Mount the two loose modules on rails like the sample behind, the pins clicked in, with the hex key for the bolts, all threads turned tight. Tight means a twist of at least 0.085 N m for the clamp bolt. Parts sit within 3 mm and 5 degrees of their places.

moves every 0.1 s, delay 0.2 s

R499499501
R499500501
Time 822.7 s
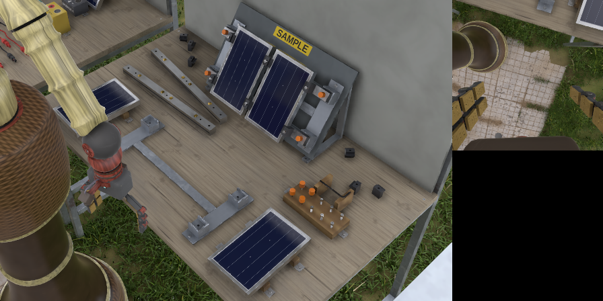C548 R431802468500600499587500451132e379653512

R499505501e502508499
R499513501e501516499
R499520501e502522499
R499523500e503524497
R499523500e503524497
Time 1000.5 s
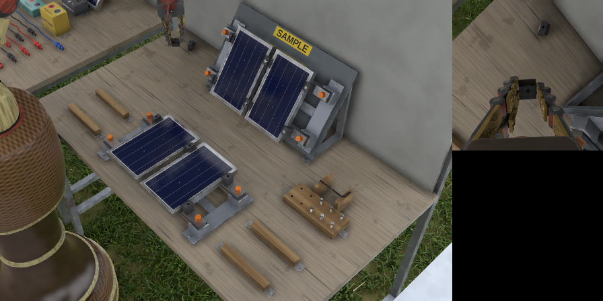C548 R451833699505599514600494504030e381705631

R495499433499491501500
R495499434499491501500
R495499434499491501500
R494499434499492501500
R494498434499492501500
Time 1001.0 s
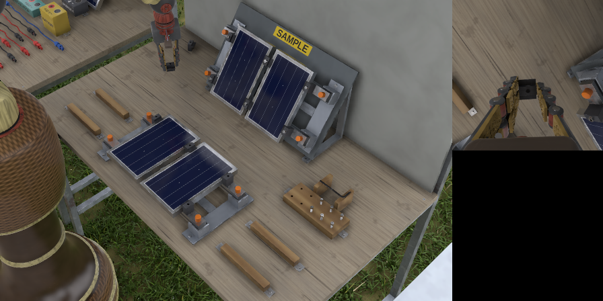C548 R448833659501599514597496523030e380695612

R495498434499491501500
R495499434499491501500
R495499435499491501500
R494499435498491500500
R495498434498491500500
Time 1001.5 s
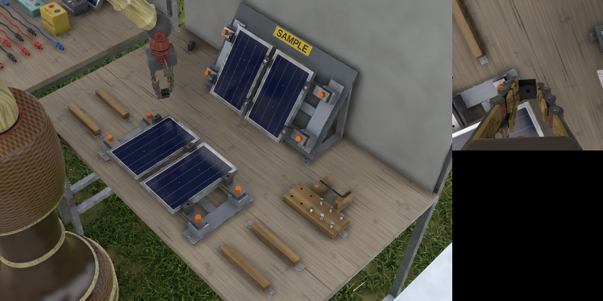C548 R445833627498599514593497536030e378689595

R494499434498492501500
R494499434499492501500
R495500435499491501500
R495499435498491500500
R495499435498491500500
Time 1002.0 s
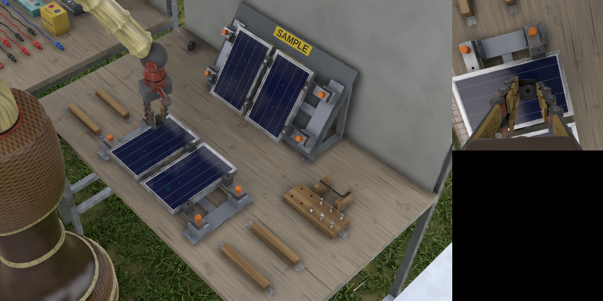C548 R442833588494599513585498552030e377687578

R495500436498491500500
R495502438498492501500
R496510453498494501500
R498519475
R500517492
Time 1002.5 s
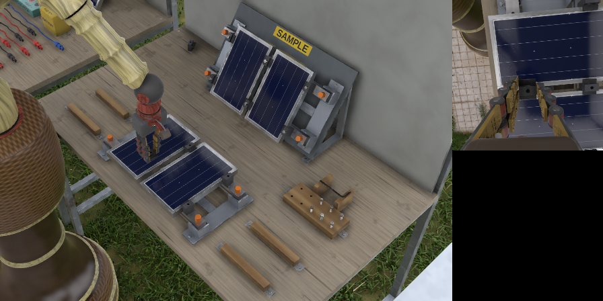C548 R440835554491599511576499565030e377688563

R500507499499499499500
hold
hold
hold
hold
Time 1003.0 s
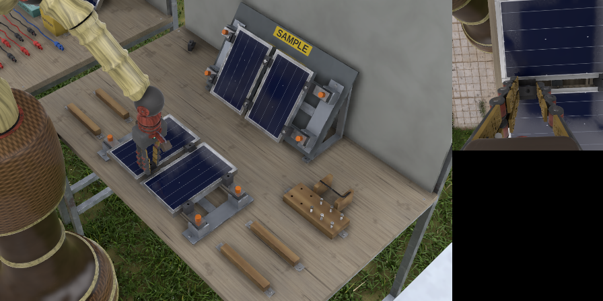C548 R440841550491599509574500567030e381692560

hold
R499498501
hold
hold
hold
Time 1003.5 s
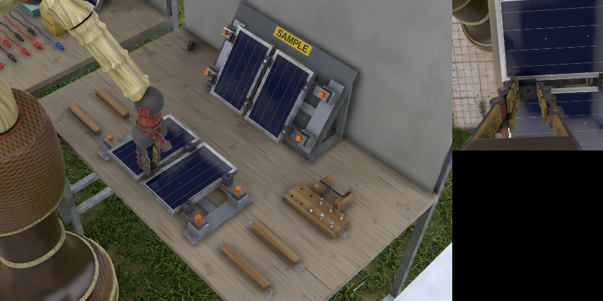C548 R440840550491599510574500567030e381692560

R499499499501500499500
R499500498502500498500
R498500497502500497500
R497500498502500497500
R498501499
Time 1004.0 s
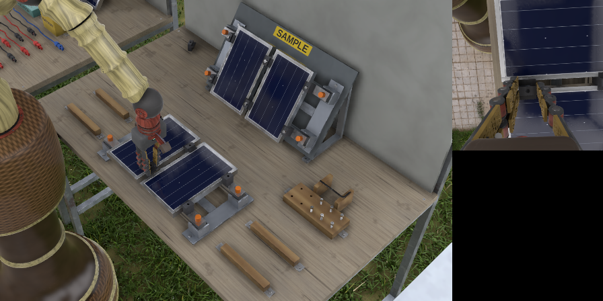C548 R440841549493599511574497567030e381692559

R498502500
R499503501
R499502501
R498501500
hold
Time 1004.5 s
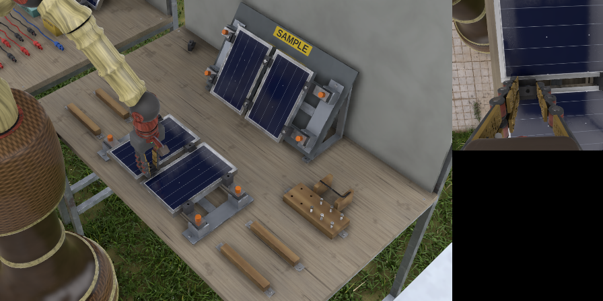C548 R440843549495599513574495567030e380692558

hold
R498499501
R497497501
hold
hold
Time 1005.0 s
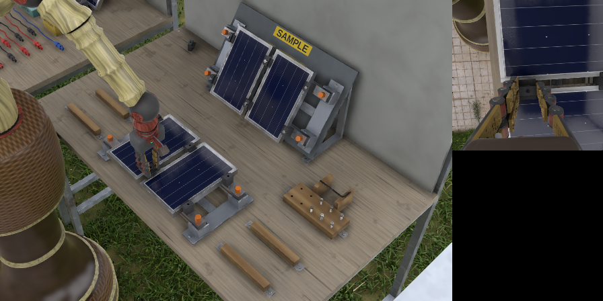C548 R440843549495599513574495567030e380693558

R498499500
R499500500
R499501500
R499501500
hold
hold
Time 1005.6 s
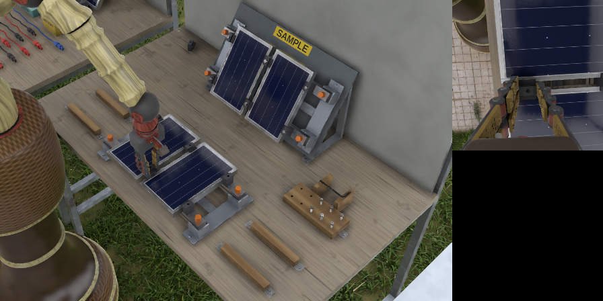C548 R440843549495599513574495567030e381693558

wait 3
R498498500
hold
hold
R498502500
R498505500
R499505500
R499503500
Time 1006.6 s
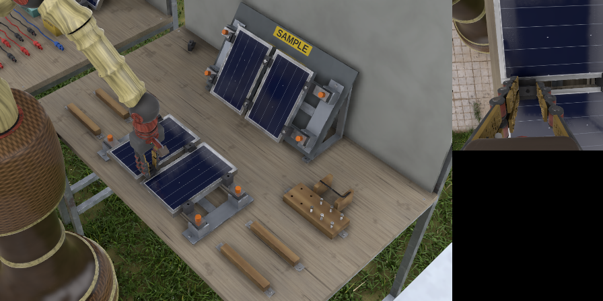C548 R439844549495599513574495567030e381693558

hold
hold
R498500500501500500514
hold
hold
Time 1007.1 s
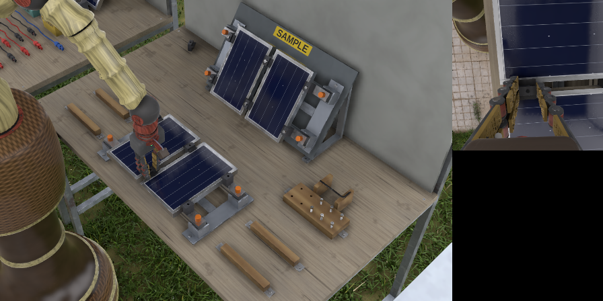C548 R439846549495599512574495567030e382694557

hold
hold
hold
hold
hold
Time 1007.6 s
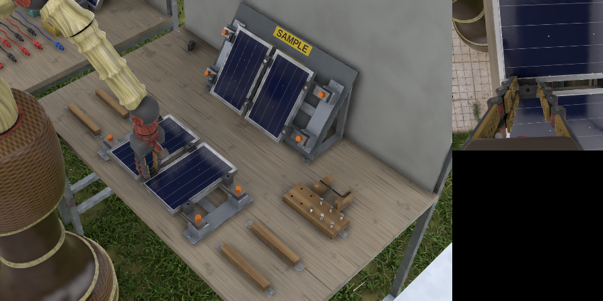C548 R439846549495599513574495567038e382694557

R499493501
R499480503500501500500
R501474515499507500500
R503479536499515500500
R505488554499521500500
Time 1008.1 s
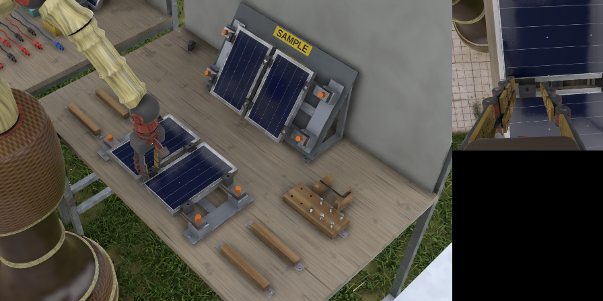C548 R440843550495599513575495566044e380692558

R507494561499524500500
R507498561499526501500
R507499561499526501500
R506499561499526501500
R506499562500526500500
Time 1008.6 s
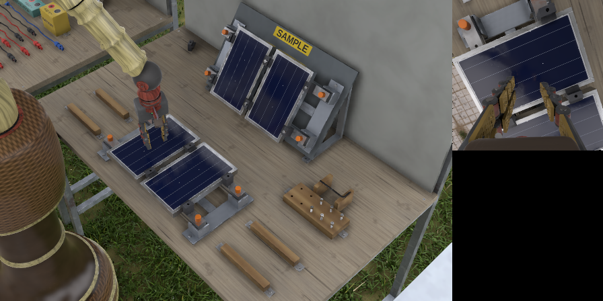C548 R443837577499599511594497533044e377688572

R506499562500525500500
R506499562500525501500
R507499562500526501500
R507499562500526501500
R507499562500526501500
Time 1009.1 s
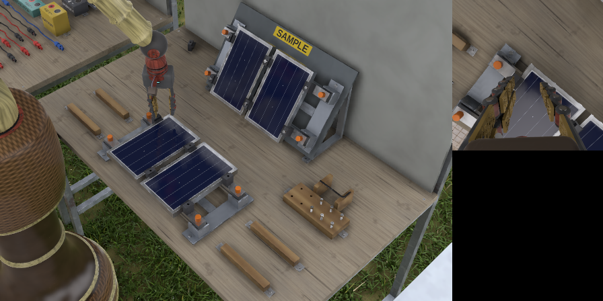C548 R447837610503600508599498486044e379689589

R507499562500526501500
R507499562501525501500
R507499562501525501500
R507499561501526501500
R507499562501526501500
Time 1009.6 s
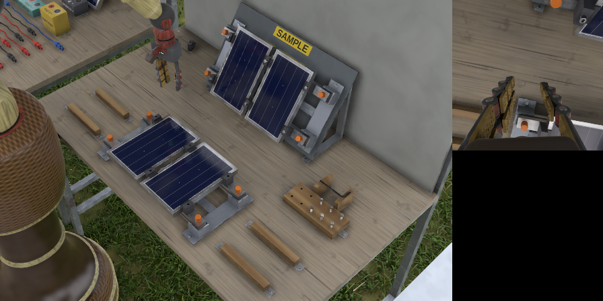C548 R451838641504600505584500445044e382694607

R507499562501526501500
R507499561501525501500
R507499561502525501500
R507499561502526501500
R508499561501526501500
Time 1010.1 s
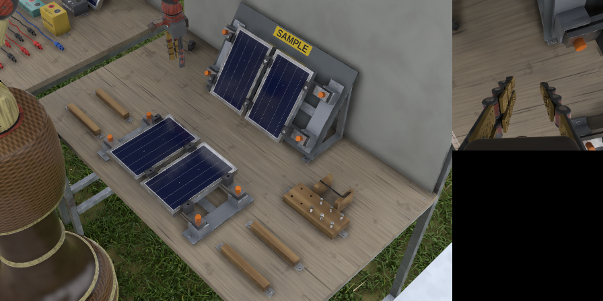C548 R455838675504600504548501412044e385705625

R508499561502525500500
R508500560502525500500
R507500559502525500500
R507507552502523500500
R505519541502518500500
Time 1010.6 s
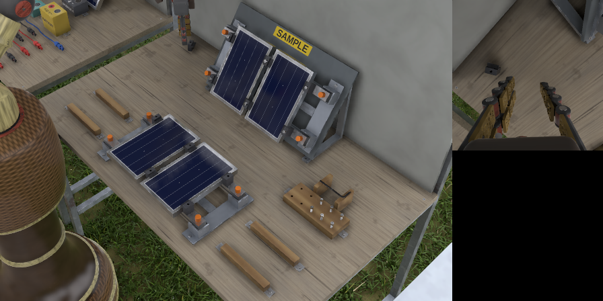C548 R459838712503600503497503400044e388723644

R503526525502512500500
R501526510
R501518501
R500507497
hold
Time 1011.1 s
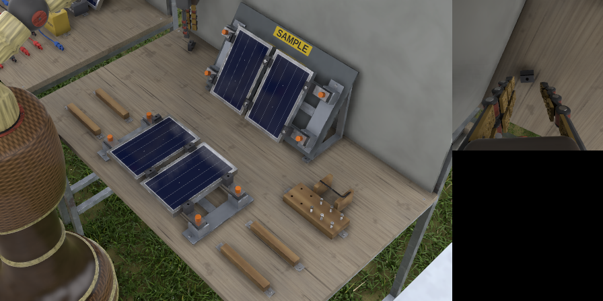C548 R461848732504600503469504405044e391746655

hold
hold
hold
R500498498500501500500
R500498497
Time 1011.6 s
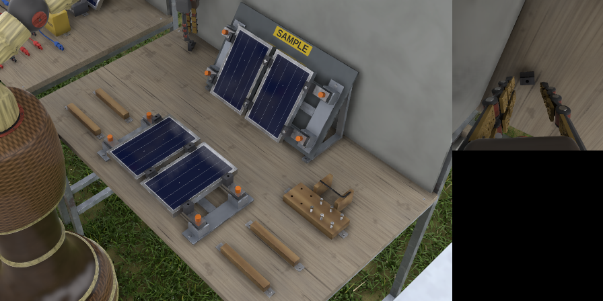C548 R461851732504600504469505405044e391747655

R500498496
hold
hold
hold
R500507499501499500500
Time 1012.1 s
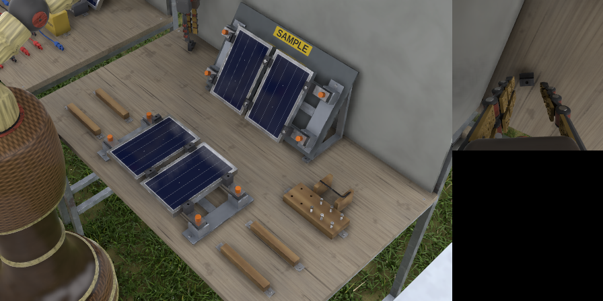C548 R462851732504600504469505405044e391747655

R500515500501498499500
R500519499
R500515499500499500500
R500511499
R500507498
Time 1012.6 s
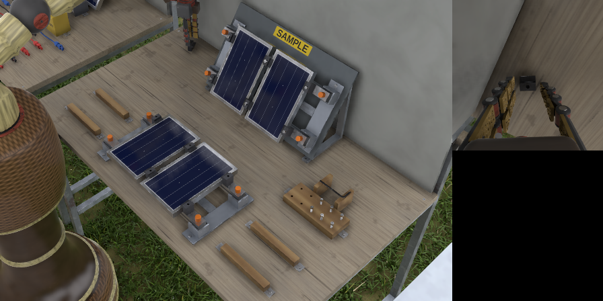C548 R462857732504600504470506405044e392751656

R499502498
R499499498
hold
R499498498501500500460
R499498498501500500460
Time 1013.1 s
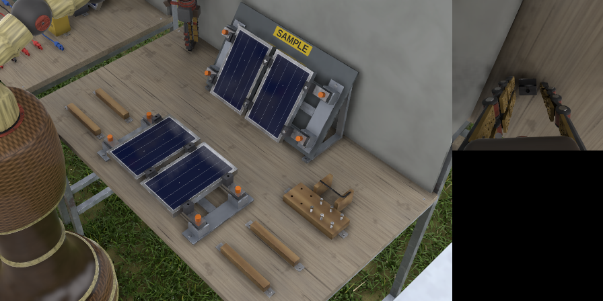C548 R462861732504600504471505405044e392754656

R499498498500500500460
hold
hold
R499497498500500500461
hold
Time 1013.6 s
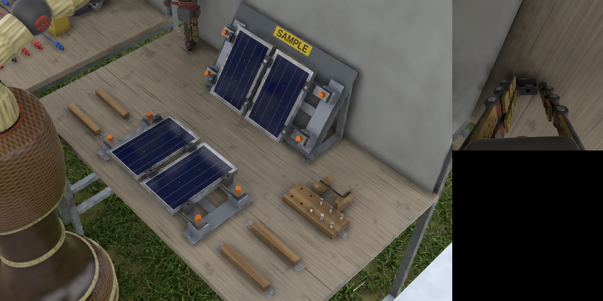C548 R462861733504600505471506405036e392754656

hold
hold
hold
hold
hold
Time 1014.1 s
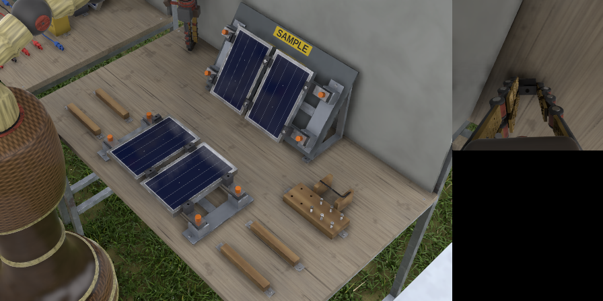C548 R462861733504600504471505405030e392754656

hold
hold
R499497497
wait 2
R499498498
hold
R499496498
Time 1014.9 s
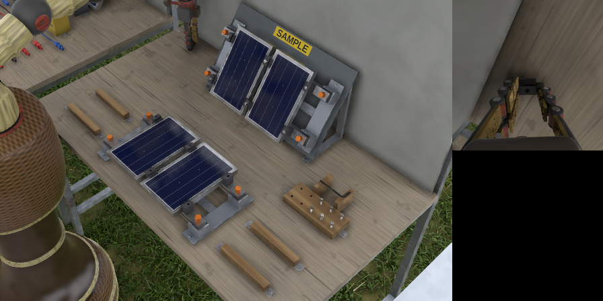C548 R462861732504600505471506405030e392754656

R499484498
R499468498
R498450496
R496443490500501500500
R492452477500502500500
R487469463499504501500
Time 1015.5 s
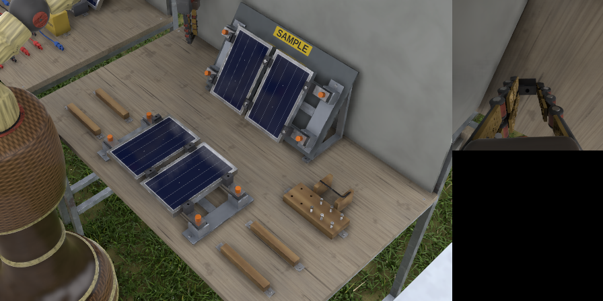C548 R462849732504600505471506405030e391745655

R483482452499505501500
R480490444499506501500
R478497438499506501500
R478498437498506501500
R477498437498506501500
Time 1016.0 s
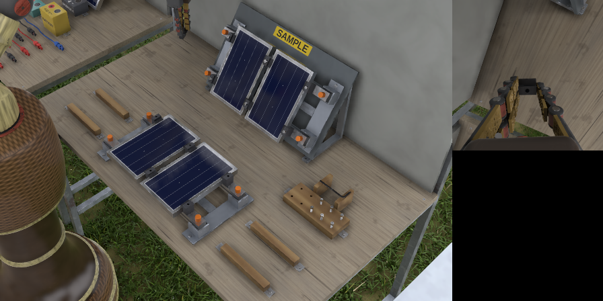C548 R456834715505600505465506407030e385717642

R477498437498507501500
R478499437498507501500
R478498438498506501500
R478498437499506501500
R478498437499507501500
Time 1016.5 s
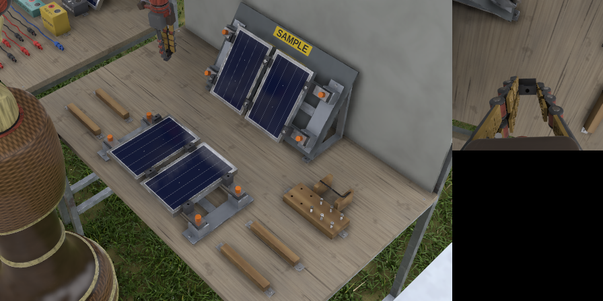C548 R443834678505600503453505412030e377698624

R478498438498507501500
R478498438498506501500
R478499438498506501500
R477499438498507501500
R478498438499507501500
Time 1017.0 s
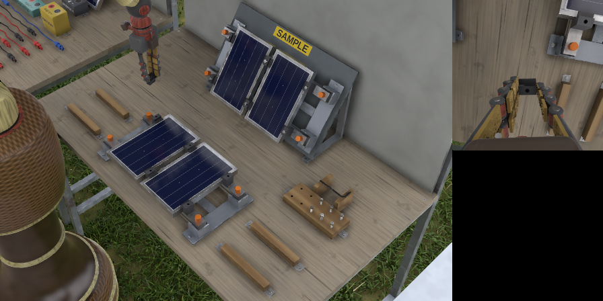C548 R431834645504600501442503418030e369687607

R478498438499506501500
R478498438498506501500
R478499438498506501500
R478499439498506500500
R478498441498507500500
